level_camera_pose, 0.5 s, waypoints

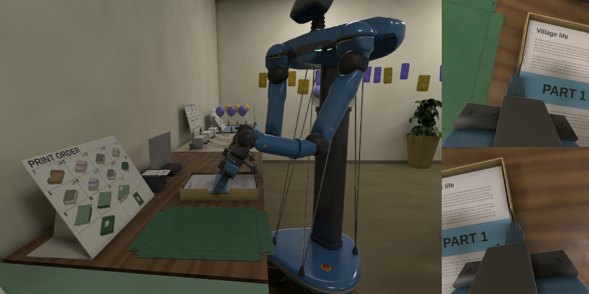R -4 347 1134, -50 87 6, 9 -2 100, 0. L -22 345 908, -51 86 2, 7 2 100, 0. Base. Camera 395, -1 19 98, 100 4 0
R499587533450587506509498600000 L495586477449586502507502600000 B500500500

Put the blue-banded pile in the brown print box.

R499583536450586504507499600000 L494584475449586504508500600000
